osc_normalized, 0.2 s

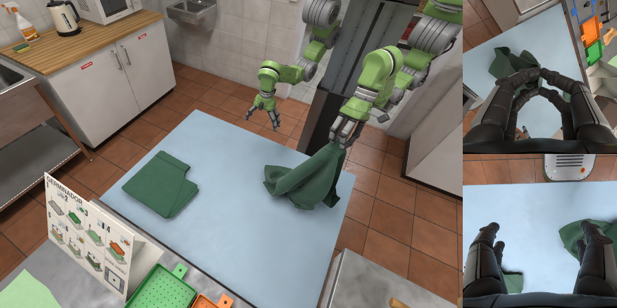R 372 -268 1020, 0 0 -100, 0 100 0, 126, tips 18 -74 147, 18 74 147, -18 74 147, -18 -74 147. L 538 64 1209, 46 -3 -89, 77 -48 42, 0, tips 18 6 144, 18 -5 145, -18 -7 145, -18 4 144. Base. Camera 1151 22 1764, -55 -32 -77, -51 86 1

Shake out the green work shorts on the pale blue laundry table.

[-0.003, 0.001, 0.001, 0.000, 0.000, 0.000, -1.00, 0.000, 0.000, 0.000, 0.000, 0.000, 0.000, 0.000, 0.000, 0.000, 0.000, 0.000, 0.000, -0.004, 0.001, 0.002, 0.000, 0.000, 0.000, 1.00, 0.000, 0.000, 0.000, 0.000, 0.000, 0.000, 0.000, 0.007, -0.001, 0.000, 0.000, 0.000, 0.000, 0.000, 0.000]
